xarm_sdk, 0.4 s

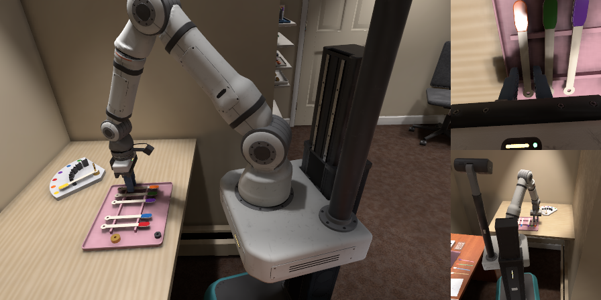R 447 -246 29, -1 0 -100, 19 98 0, 22. Base. Camera 303 566 615, -20 -84 -51, -97 24 -2
arm.set_servo_cartesian([446.5, -246.5, 29.1, 179.9, -0.4, 168.9])
arm.set_gripper_position(170)
base.move(0.0, 0.0, 0.0)

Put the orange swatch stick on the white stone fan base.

arm.set_servo_cartesian([446.6, -246.4, 29.0, 179.9, -0.4, 168.9])
arm.set_gripper_position(0)
